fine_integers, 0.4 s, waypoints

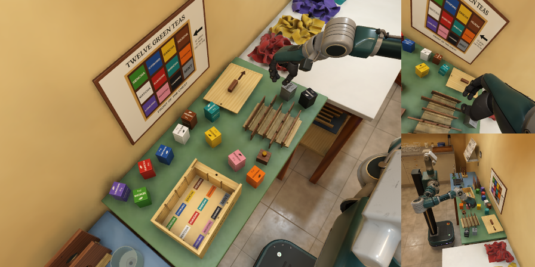R 399 -406 235, 3 5 -100, 99 -14 2, 15, tips 15 32 125, 24 62 125, 6 62 125, -10 40 66, -21 39 59. Base. Camera 220 189 887, 36 -39 -85, -82 -57 -9
39872,-40598,23490,-23500,-20471,-862,1492,1463,3169,12451,2379,6170,12549,607,6151,12532,-993,4000,6599,-2136,3917,5930,0,0,0

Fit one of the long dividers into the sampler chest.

41916,-39247,10927,-22910,-21259,-468,1490,1460,3154,12454,2413,6173,12582,605,6153,12584,-998,4000,6605,-2105,3921,5939,-8,-20,1
